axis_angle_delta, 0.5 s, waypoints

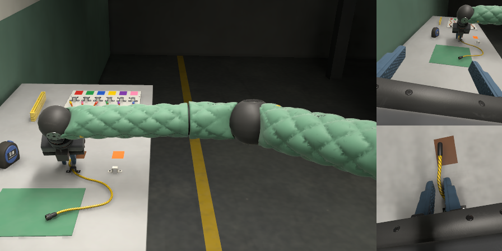R 1060 -129 17, 41 -39 -83, -67 -74 1, 17. L 710 319 193, 80 -59 -11, -60 -77 -19, 110. Camera 83 475 629, 59 -70 -41, -75 -66 3

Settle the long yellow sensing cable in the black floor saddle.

right position: 0.0 -0.6 0.9; rotation: 0.04 -0.11 0.99 2.0; gripper: 5.3
left position: 0.0 0.0 0.0
